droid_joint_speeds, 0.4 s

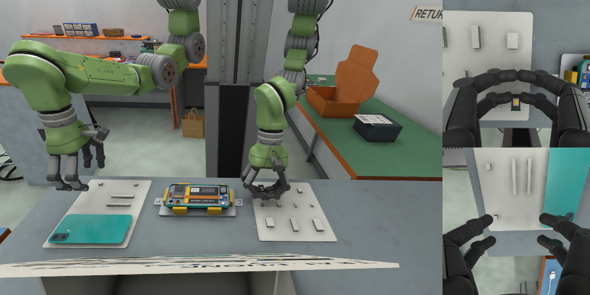R joints 26 -9 71 47 125 141 99, 476 -394 83, 0 0 -100, 100 0 0, 64, tips 18 -40 142, 18 40 142, -18 40 142, -18 -40 142. L joints -23 -24 61 71 137 113 -105, 484 53 29, 28 0 -96, 0 -100 0, 0, tips 18 7 130, 18 -5 130, -18 -12 131, -18 13 131. Torso joints 743. Base. Camera 861 -71 440, -82 2 -57, 0 100 3

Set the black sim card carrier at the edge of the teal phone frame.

[0.00, 0.00, 0.00, 0.00, 0.00, 0.00, 0.00, 0.49, 0.000, 0.000, 0.000, 0.000, 0.000, 0.000, 0.000, 0.000, 0.000, 0.000, 0.000, 0.000, 0.01, -0.02, 0.02, 0.02, -0.01, 0.02, -0.03, 1.00, 0.000, 0.000, 0.000, 0.000, 0.000, 0.000, 0.000, 0.000, 0.000, 0.000, 0.000, 0.000, 0.000, 0.000, 0.000, 0.000]
